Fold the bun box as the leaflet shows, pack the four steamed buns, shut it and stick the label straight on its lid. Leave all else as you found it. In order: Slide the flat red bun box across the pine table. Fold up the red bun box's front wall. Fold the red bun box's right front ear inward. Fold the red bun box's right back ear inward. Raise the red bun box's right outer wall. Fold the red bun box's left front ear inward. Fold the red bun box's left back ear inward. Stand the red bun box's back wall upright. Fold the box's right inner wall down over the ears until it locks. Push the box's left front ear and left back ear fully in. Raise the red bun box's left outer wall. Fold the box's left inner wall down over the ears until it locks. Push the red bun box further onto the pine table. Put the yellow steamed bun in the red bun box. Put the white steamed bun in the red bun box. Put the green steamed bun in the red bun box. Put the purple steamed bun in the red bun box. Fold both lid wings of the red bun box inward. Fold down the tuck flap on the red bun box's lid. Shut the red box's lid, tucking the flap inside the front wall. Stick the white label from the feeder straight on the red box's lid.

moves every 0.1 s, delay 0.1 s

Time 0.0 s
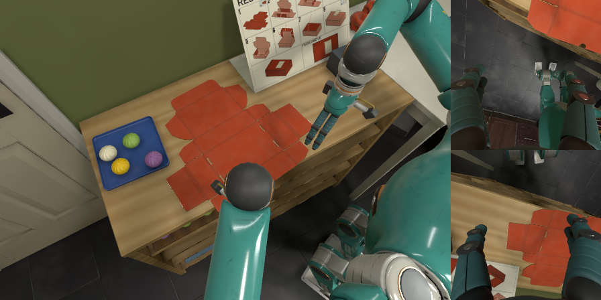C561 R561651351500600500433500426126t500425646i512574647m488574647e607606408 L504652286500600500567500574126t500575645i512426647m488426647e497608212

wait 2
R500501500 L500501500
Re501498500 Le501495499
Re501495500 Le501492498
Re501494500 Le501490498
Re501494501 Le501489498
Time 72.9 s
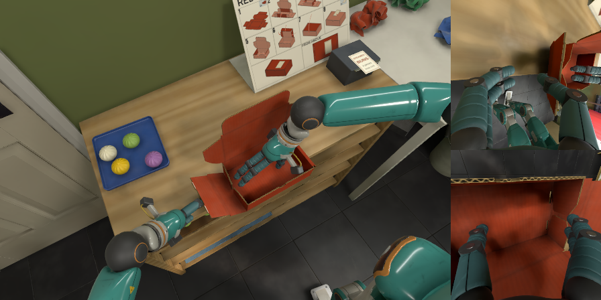C561 R517671327463592484420460455126t500427647i512574646m488574647e612608330 L469672299537577552570440539036t500527646i512474647m488474647e447616193

R501484500
R502471501500500500500t500498499 L500500500500501501500
R505469502504500492500
R507477503506500487500
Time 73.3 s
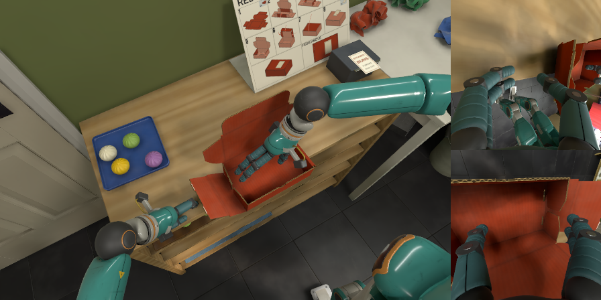C561 R518663328464592484420461455126t500426646i512574646m488574647e613605331 L466674300539579548572442537035t500527646i512474647m488474647e447617198

R509485505507501485500
R514493509508501485500e485476498
R519499512508501484500
R526503516508501484500
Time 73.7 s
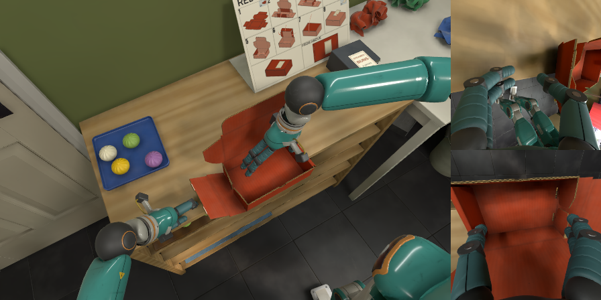C561 R524657331485599496413485452126t500425646i512574646m488574647e607594331 L466674300539579547572442537035t500527646i512474647m488474647e447617198

R529507518508501485500
R524513516506501488500
R516520511503500492500
R508534505
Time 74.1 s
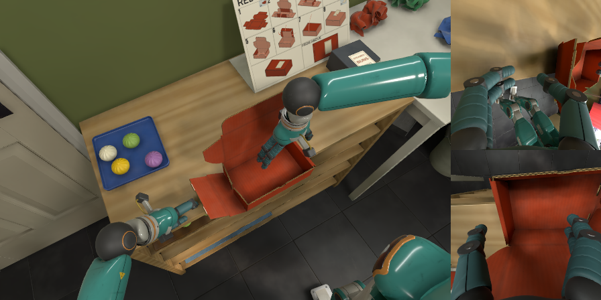C561 R535660338504600506412507453126t500425646i512574646m488574647e605590330 L466674300539579547572442537035t500527646i512474647m488474647e447617198

R502543501
R500539499
R499527499
R500517499e497506498
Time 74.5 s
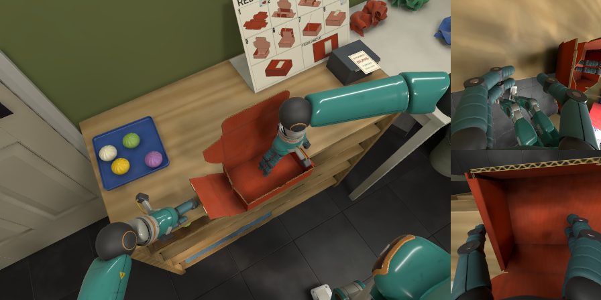C561 R536676339506600507412509453126t500425646i512574646m488574647e604599329 L466675300539579547572442537035t500527646i512474647m488474647e447617198

R500511499
R501510499
hold
Ri500499501
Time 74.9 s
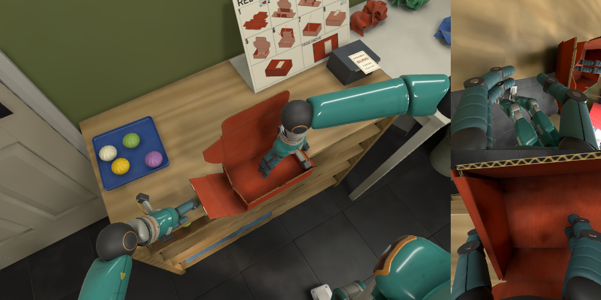C561 R536678340504600506412506453126t500425646i512575646m488574646e605600329 L467675299539579547572442537035t500527646i512474647m488474647e447617198

hold
L500498501i500501500
R499509498i500498502 L508490505500500499500
R499510498 L516482508501500498500t500499500m500501500
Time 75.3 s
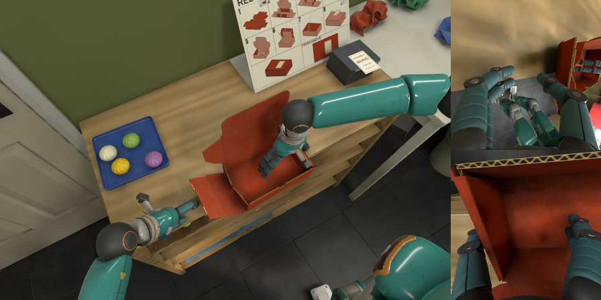C561 R536678340503600505412505453126t500425646i512575646m488574646e605600330 L467674300539579547572442537035t500527646i512474646m488474647e447617198

L520480510501501498500
R500511498 L522481512500501498500
L523484513500501497500
L523487513
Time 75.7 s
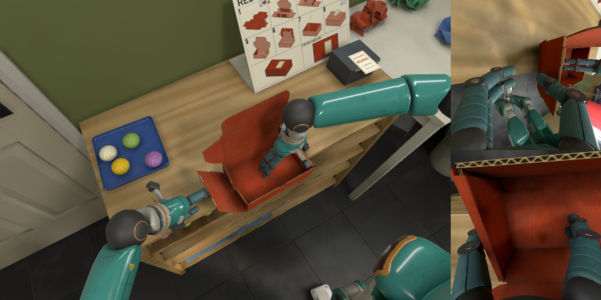C561 R536678340502600504412504453126t500425646i512575647m488574646e606601330 L478665305543577548571439535034t500526646i512475646m488475647e446616203

R499510498 L523490513500501498500
Ri500497501m500499501 L524492514500502498500
L525495515500502498500
L525497515500503499500t500499500m500501500
